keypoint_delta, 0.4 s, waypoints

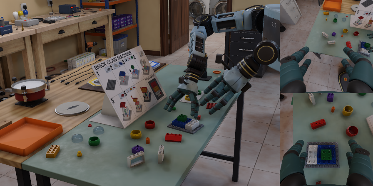R 152 595 1373, -35 81 -47, -80 0 60, 111, tips 19 -64 132, 19 63 132, -19 63 132, -19 -63 132. L 203 411 1026, -67 72 19, 27 0 96, 85, tips 19 50 131, 19 -51 131, -19 -50 131, -19 50 131. Base. Camera 669, -1 35 94, 100 4 0

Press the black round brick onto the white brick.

R501498510487499510511499492t500510499i500490499m500490500r500510499 L500500499502500506498500498t500500500i500500500m500500500r500500500 B500500500
